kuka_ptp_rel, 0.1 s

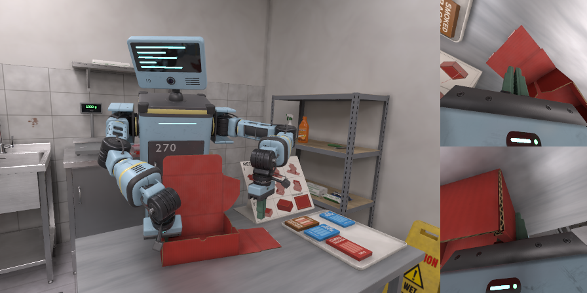R joints 94 4 -105 40 112 -95 -145, 505 -99 28, -50 -1 -87, 0 -100 1, 9. L joints 100 44 -96 94 85 -82 -96, 505 254 94, 0 2 -100, 56 -83 -2, 4. Torso joints 481. Base. Camera 1287 -147 480, -94 29 -16, 29 96 3

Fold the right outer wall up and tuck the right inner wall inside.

R: PTP_REL {A1 -0.01, A2 -0.04, A3 0.00, A4 -0.08, A5 0.00, A6 -0.02, A7 -0.02}
R: GRIP(5.4)
L: PTP_REL {A1 -0.90, A2 1.97, A3 -0.27, A4 -0.28, A5 -0.29, A6 0.89, A7 -11.13}
L: GRIP(0.0)
